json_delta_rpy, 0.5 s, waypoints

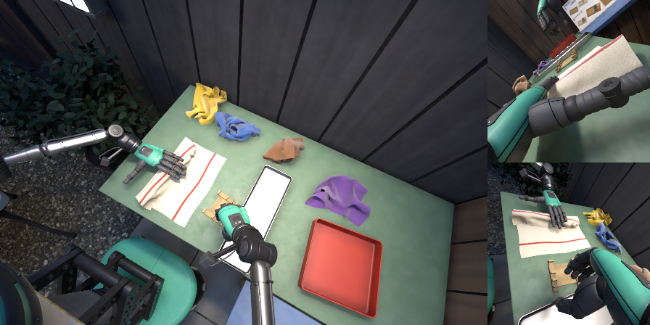R 396 -291 880, -13 12 -98, 70 71 -1, 42, tips 15 18 125, 21 75 126, 4 75 125, -13 76 121, -28 77 109. L 494 31 738, 1 -35 -94, -3 94 -35, 96, tips 122 -3 33, 27 -143 97, 4 -154 102, -17 -145 97, -40 -125 83. Base. Camera 308 -365 1560, 41 15 -90, 45 -89 5

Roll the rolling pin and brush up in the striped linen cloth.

{"right": {"position": {"x": 0.3, "y": 0.3, "z": -0.1}, "thumb": {"thumb_x": 0.3, "thumb_y": 0.0, "thumb_z": 0.1}, "index": {"index_x": 0.0, "index_y": 0.3, "index_z": -0.3}, "middle": {"middle_x": 0.0, "middle_y": -0.4, "middle_z": 0.3}, "ring": {"ring_x": 0.1, "ring_y": -0.6, "ring_z": 0.0}, "little": {"little_x": 0.1, "little_y": 0.1, "little_z": 0.0}}, "left": {"position": {"x": -0.6, "y": -5.3, "z": -3.1}, "rotation": {"roll": 0.0, "pitch": 0.5, "yaw": 0.0}, "thumb": {"thumb_x": 0.0, "thumb_y": 0.2, "thumb_z": -0.1}, "index": {"index_x": 0.0, "index_y": -0.1, "index_z": -0.1}, "middle": {"middle_x": 0.1, "middle_y": 0.0, "middle_z": 0.0}, "ring": {"ring_x": 0.0, "ring_y": -0.1, "ring_z": -0.1}, "little": {"little_x": -0.5, "little_y": 2.2, "little_z": 2.6}}}
